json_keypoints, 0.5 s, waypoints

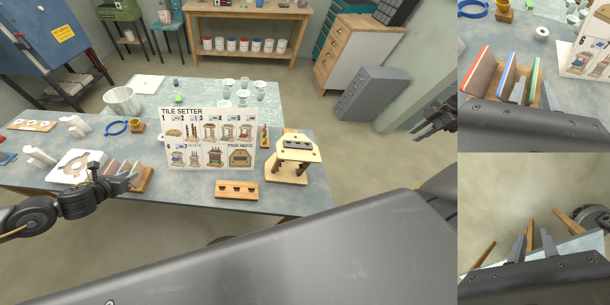R 323 -820 234, 1 1 -100, -85 53 0, 30. L 512 300 105, 71 -27 -64, -36 -93 0, 32. Base. Camera 121 -19 672, 56 -15 -81, -25 -97 0
{"right": {"points": [322.1, -820.9, 353.5, 344.6, -832.8, 233.6, 302.4, -806.3, 233.4]}, "left": {"points": [426.3, 333.4, 182.7, 502.7, 276.2, 105.4, 521.3, 324.7, 105.4]}, "base": [0.0, 0.0, 0.000]}

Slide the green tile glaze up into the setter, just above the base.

{"right": {"points": [321.6, -820.8, 353.7, 344.1, -832.8, 233.8, 301.9, -806.3, 233.6]}, "left": {"points": [429.6, 331.7, 181.8, 510.7, 287.0, 104.4, 519.9, 311.1, 104.5]}}
